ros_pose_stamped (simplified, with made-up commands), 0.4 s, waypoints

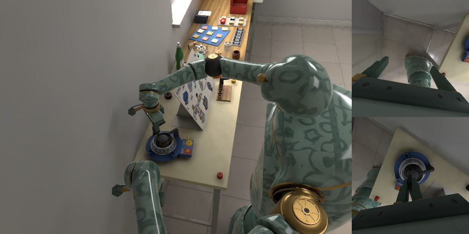R 583 -182 184, -1 0 -100, 69 -72 -1, 9. L 448 226 288, 0 0 -100, 0 -100 0, 110. Base. Camera 233 536 1102, 22 -64 -74, -96 -25 -7
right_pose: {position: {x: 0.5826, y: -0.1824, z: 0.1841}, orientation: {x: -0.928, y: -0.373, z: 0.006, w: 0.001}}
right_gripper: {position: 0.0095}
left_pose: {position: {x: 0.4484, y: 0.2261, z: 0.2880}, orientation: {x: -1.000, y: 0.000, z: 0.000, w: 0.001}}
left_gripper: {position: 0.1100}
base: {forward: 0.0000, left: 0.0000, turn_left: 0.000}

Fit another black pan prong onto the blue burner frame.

right_pose: {position: {x: 0.6228, y: -0.1445, z: 0.1265}, orientation: {x: -0.907, y: -0.421, z: 0.003, w: -0.001}}
right_gripper: {position: 0.0000}
left_pose: {position: {x: 0.4484, y: 0.2264, z: 0.2879}, orientation: {x: -1.000, y: 0.000, z: 0.001, w: 0.000}}
base: {forward: 0.0000, left: 0.0002, turn_left: 0.000}
